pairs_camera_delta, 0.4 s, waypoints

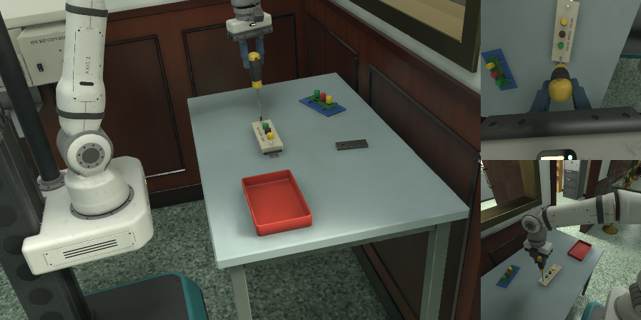R 36 -266 1301, 13 85 51, -92 30 -27, 31. Base. Camera 1414, -12 -85 -51

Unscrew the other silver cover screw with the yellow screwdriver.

position x=+4 y=-1 z=-1 rotation rx=+6.7 ry=+45.3 rz=+27.3 grip=-9
